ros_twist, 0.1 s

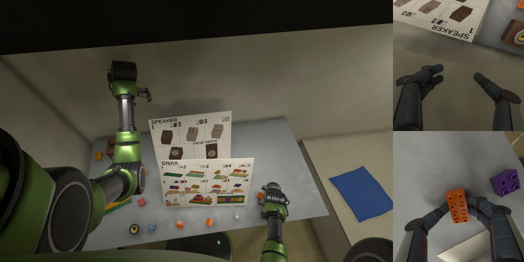R 383 -285 778, 0 0 -100, -94 34 0, 29, tips 0 -24 146, 12 22 147, -12 24 147. L 592 373 1142, 40 -17 -90, -38 86 -33, 56, tips 0 37 146, 12 -36 147, -12 -36 147. Base. Head 12 59. Camera 99 15 1810, 50 11 -86, 21 -98 0

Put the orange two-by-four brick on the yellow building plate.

right_twist: {linear: {x: 0.000, y: 0.000, z: 0.000}, angular: {x: 0.00, y: 0.00, z: 0.00}}
right_gripper: {position: 0.015}
right_thumb: {thumb_x: 0.000, thumb_y: 0.043, thumb_z: -0.009}
right_index: {index_x: 0.000, index_y: -0.010, index_z: -0.009}
right_middle: {middle_x: 0.000, middle_y: -0.032, middle_z: -0.008}
left_twist: {linear: {x: 0.000, y: 0.000, z: 0.000}, angular: {x: 0.00, y: 0.00, z: 0.00}}
left_gripper: {position: 0.056}
left_thumb: {thumb_x: 0.000, thumb_y: 0.000, thumb_z: 0.000}
left_index: {index_x: 0.000, index_y: 0.000, index_z: 0.000}
left_middle: {middle_x: 0.000, middle_y: 0.000, middle_z: 0.000}
cmd_vel: {linear: {x: 0.000, y: 0.000}, angular: {z: 0.00}}
head: {pan: 0.00, tilt: 0.00}
